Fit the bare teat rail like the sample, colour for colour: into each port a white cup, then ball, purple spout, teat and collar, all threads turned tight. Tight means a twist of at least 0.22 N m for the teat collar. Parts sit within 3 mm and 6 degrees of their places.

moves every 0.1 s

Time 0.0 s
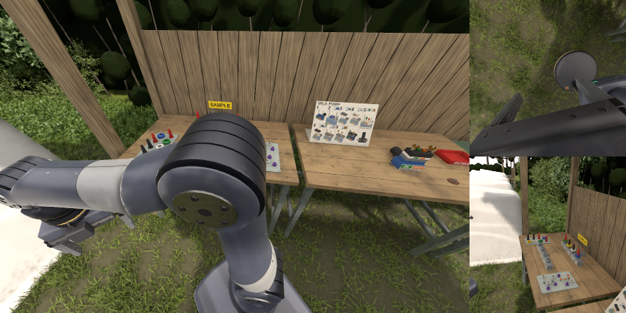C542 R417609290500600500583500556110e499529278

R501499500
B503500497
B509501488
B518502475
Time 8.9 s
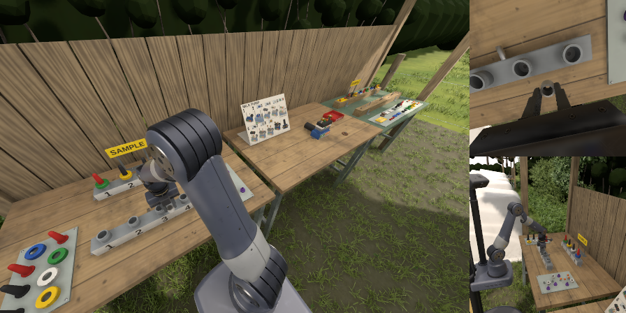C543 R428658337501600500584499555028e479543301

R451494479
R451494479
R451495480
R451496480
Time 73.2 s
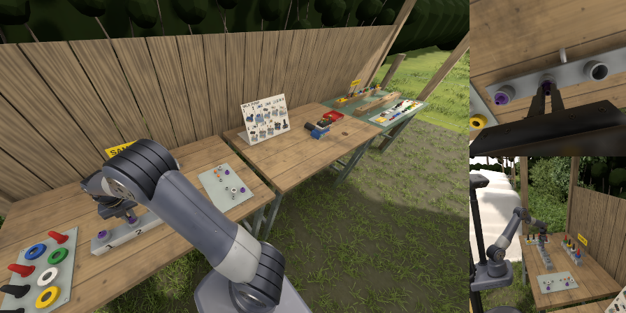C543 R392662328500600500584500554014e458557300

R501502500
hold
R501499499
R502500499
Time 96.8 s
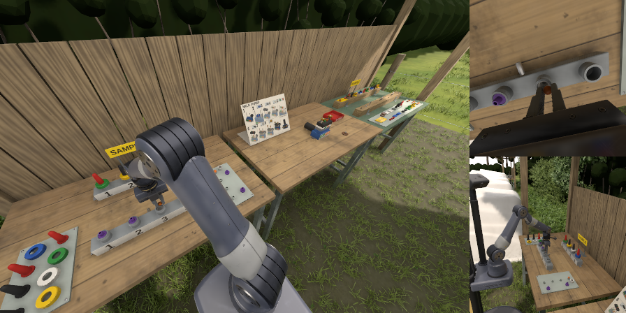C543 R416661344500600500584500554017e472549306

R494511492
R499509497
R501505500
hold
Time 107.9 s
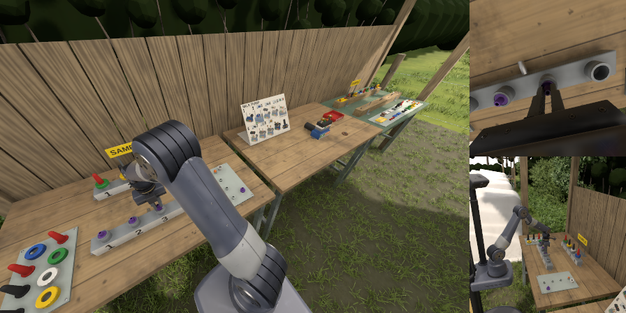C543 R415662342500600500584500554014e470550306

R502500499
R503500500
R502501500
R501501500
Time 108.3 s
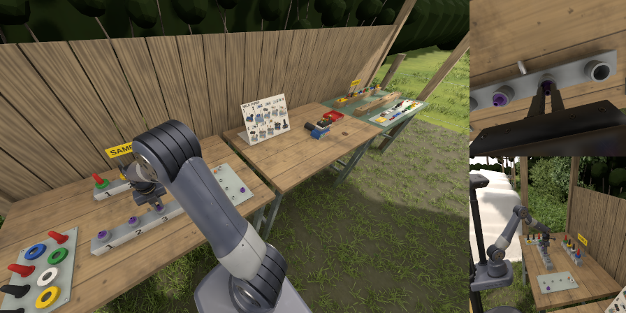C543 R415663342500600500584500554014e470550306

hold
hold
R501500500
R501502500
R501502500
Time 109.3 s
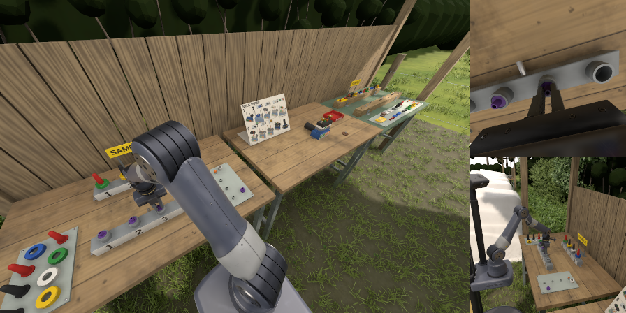C543 R415664342500600500584500554014e469551307

hold
R501498500500500500500
hold
hold
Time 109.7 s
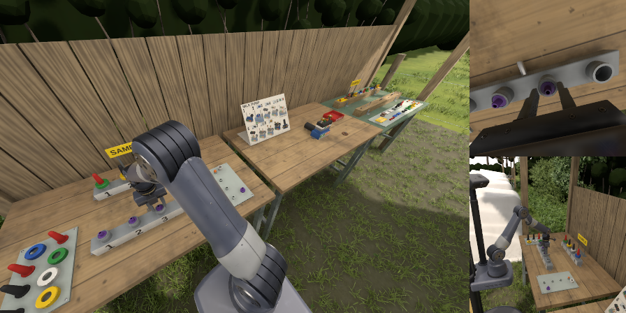C543 R415664342500600500584500554039e469551307

hold
R502498500
R502495500
R503490502
R505485505
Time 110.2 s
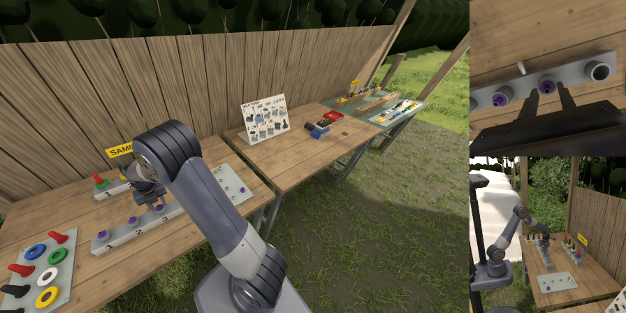C543 R415662343500600500584500554039e470550306

R510483510500502500500
R516484518500503500500
R522487526500504500500
R528491533500505500500
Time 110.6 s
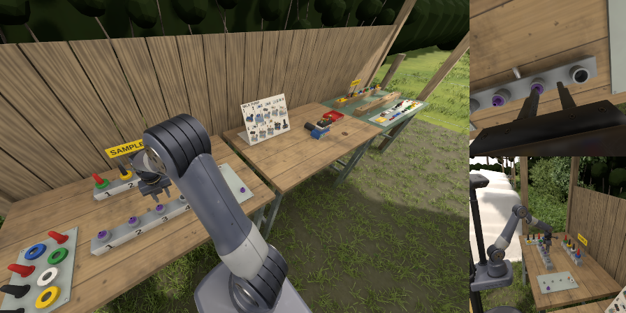C543 R421656350500600500586500551039e476548308

R531495537500506500500
R533499539500506500500
R533503539500506500500
R533505540500506500500
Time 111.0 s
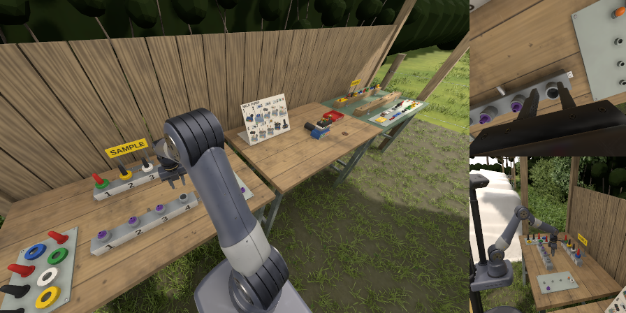C542 R435651367500600500590500543039e481544315

R533507540501506500500
R533508539501506500500
R533510538500506500500
R534511539500506499500
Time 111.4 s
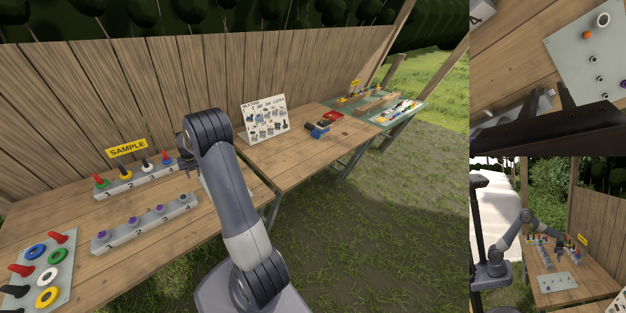C542 R449654385499600500594501534039e486548326

R533512539501505499500
R532513538501506500500
R531515537500506500500
R530516536500505500500
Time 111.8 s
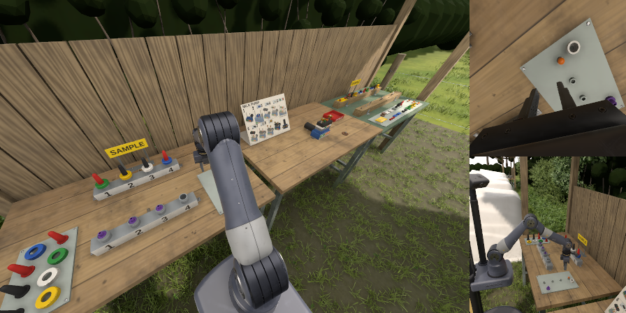C542 R463661402500600499597500526039e490556337

R527515533501505500500
R524513528501505500500
R520511522501503500500
R515510517501502500500
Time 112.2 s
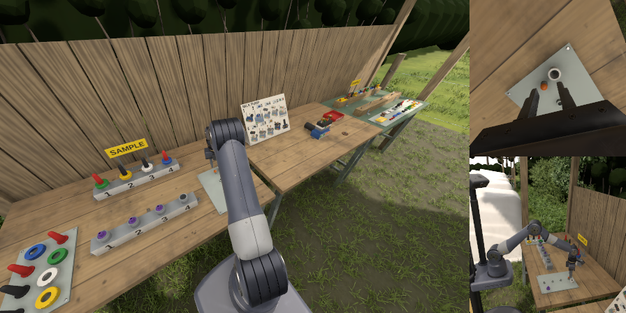C542 R473667415500600500598500520039e495565346

R511507512500502500500
R507503507
R504501504
R501500501
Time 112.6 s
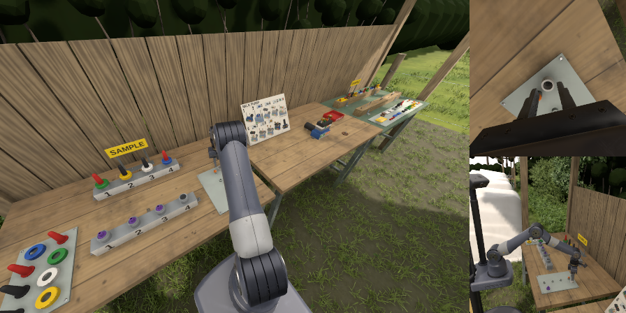C542 R476669419500600500598500518039e496568349

hold
hold
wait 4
R500500498
hold
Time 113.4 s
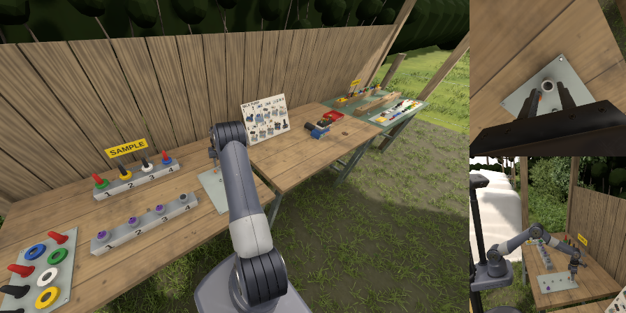C542 R476670419500600500598500518039e496568349

hold
hold
R500501499500502500500
R500504499
R501509499501502500500
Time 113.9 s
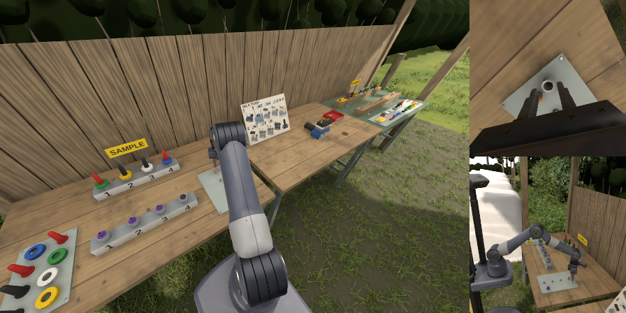C542 R476671419500600500599500516039e496569349

R501512498501503500500
R501511498500502500500
R500507499
hold
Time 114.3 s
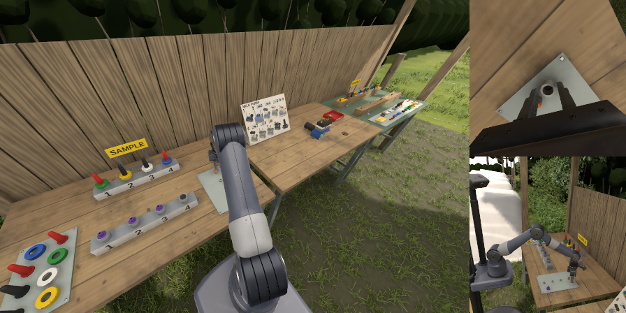C542 R476675419500600500599500514039e495571350

R501500499
hold
hold
R500499499500500500480
hold
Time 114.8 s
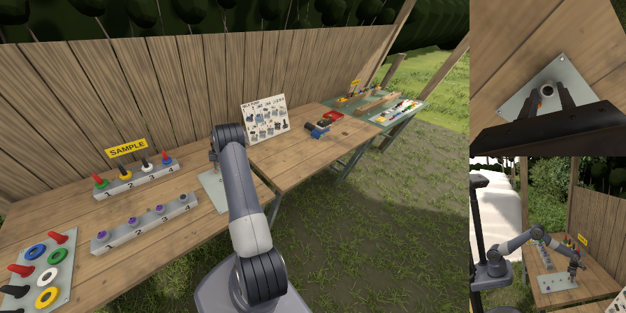C542 R476676419500600500599500514034e495571350

hold
hold
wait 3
R501496499
R501492499
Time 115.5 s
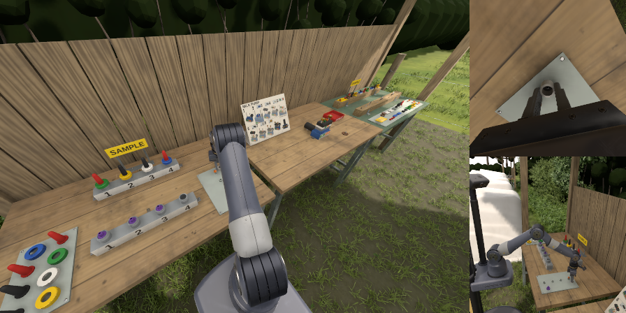C542 R476675419500600500599500514028e496571350

R500486499
R499481497
R495478491500498500500
R490478482500496500500
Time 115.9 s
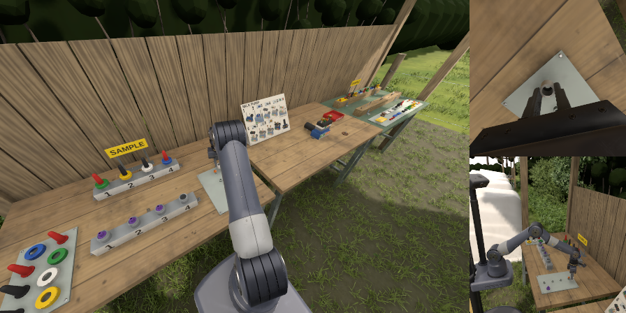C542 R475668417500600500599500515028e496566347

R484478473500495500500
R480480466500494500500
R477483462500492500500
R474486458499491500500
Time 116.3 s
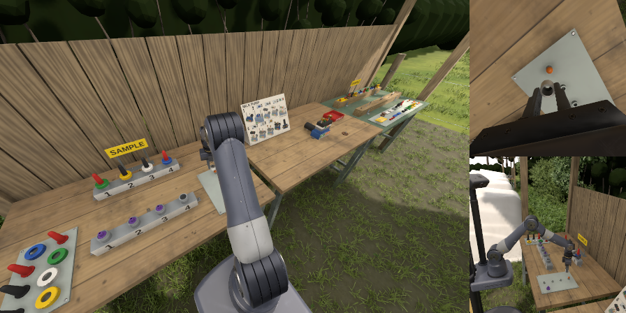C542 R467659403500600501597500524028e493555337

R473488456499491500500
R473490455500491500500
R474492456500492500500
R474494456499492501500
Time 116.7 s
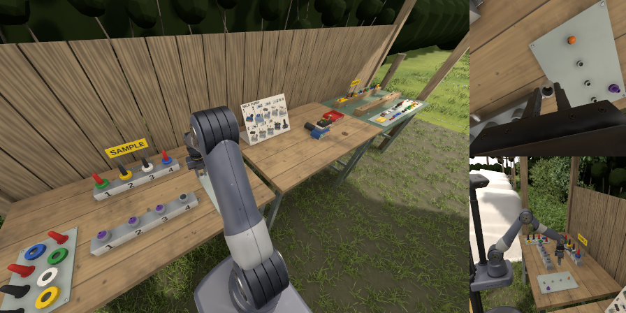C542 R455655384500600501593499537028e488546324

R474495457499491501500
R475496459500491500500
R478497463500493500500
R482499469500494500500
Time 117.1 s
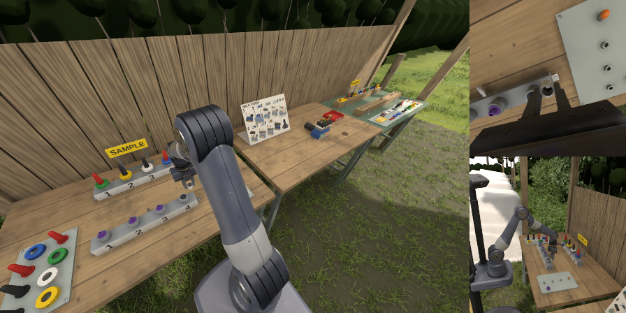C542 R444654366500600501587499549028e485542315

R486500475499495500500
R489500481499496500500
R493500487
R496501492500498501500
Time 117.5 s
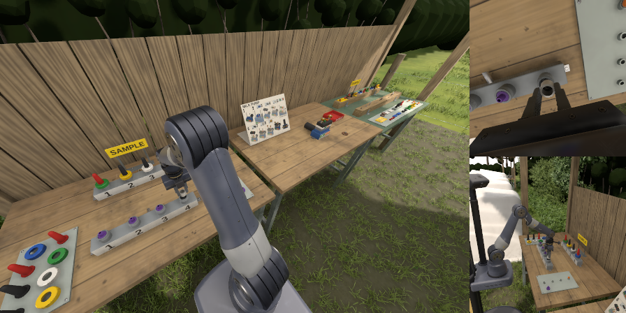C543 R439658357501600500584500554028e483545310

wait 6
R501500500
hold
hold
hold
R501499500
hold
hold
